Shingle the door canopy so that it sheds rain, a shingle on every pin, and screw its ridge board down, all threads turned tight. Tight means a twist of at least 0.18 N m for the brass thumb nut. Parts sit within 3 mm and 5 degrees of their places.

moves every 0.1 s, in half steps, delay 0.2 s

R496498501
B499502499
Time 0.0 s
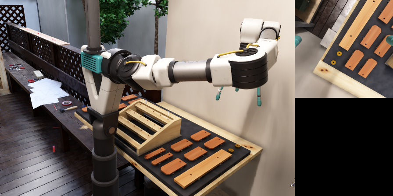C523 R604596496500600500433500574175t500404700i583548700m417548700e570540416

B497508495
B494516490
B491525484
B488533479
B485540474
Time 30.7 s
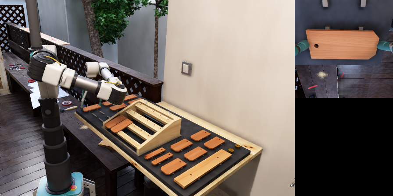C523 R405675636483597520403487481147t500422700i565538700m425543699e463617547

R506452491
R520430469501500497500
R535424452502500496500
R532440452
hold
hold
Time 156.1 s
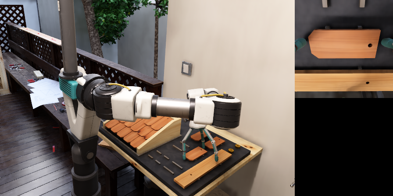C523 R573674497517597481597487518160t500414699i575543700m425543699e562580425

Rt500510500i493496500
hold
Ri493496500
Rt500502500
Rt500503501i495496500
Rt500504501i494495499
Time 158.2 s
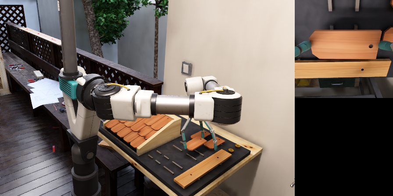C523 R570660499519597482597485518147t500424700i567540699m425543699e562575425

hold
R492476506
R482456512502500499500
R462436530502500496500
R442428549504500495500
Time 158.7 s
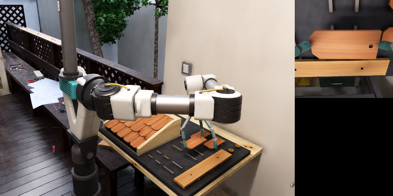C523 R570658499519597482597485518147t500424700i567540699m425543699e562574425

R422432567504500492500
R407438580506500491500e506464580
R395448588508500490500e505466596
R390456591508500490500e501468605
R387464593509500492500e495470614
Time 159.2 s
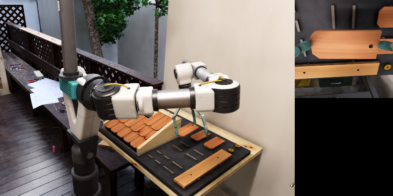C523 R559646510523596485596480518147t500424700i567540699m425543699e563569434

R385470595509498492500e488472622
R385474595510498490500e480470624
R385476595509498489500e474472629
R385480595509500489500
R386484596509500489500
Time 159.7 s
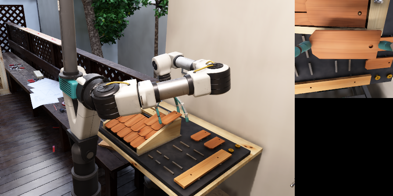C523 R538639529529595490595473517147t500424700i567540699m425543699e562562457

R388494598509500492500
R390502598509500492500
R402520591508500494500
R419536577508500494500
R446550556
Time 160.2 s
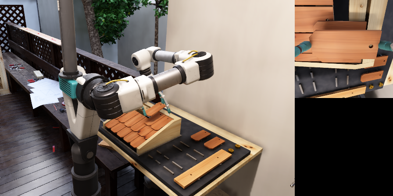C523 R519638548535593495593466515147t500424700i567540699m425543699e554559484

R470552535
R486540519502498499500
hold
hold
hold
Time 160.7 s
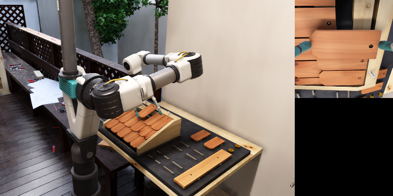C523 R511646557537593498592463514147t500424700i567540699m425543699e547563498

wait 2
R497508499499502498500
R498516501499504498500
R498522501
R498522504
R499518503
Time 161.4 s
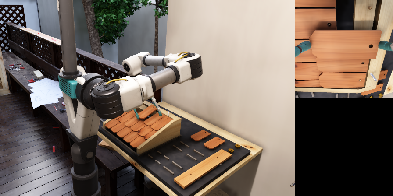C523 R511648557538593498592463514147t500424700i567540699m425543699e547564499

R499512503
R499506503
hold
hold
hold
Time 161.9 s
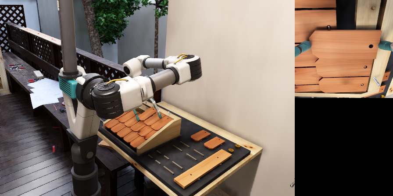C523 R511651558538592497592463513147t500424700i567540699m425543699e547566500

Rt500491500i507504500
Ri508505500
Rt500491500i509506499
Rt500495499i504503499
Rt500499499i500499500
Ri498498501
